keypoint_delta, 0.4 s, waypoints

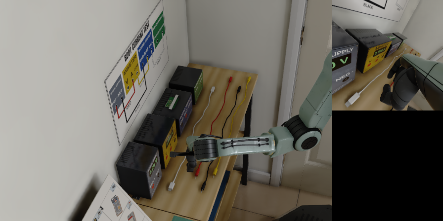R -25 1319 1076, -19 98 2, 6 -1 100, 9, tips 22 36 128, 24 77 131, 8 52 90, -13 48 80. Base. Camera 1389, -6 70 72, 100 8 0

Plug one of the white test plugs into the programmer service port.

R427546430492498493491499502t500500500i500500500m500500500r500500500 B500500500
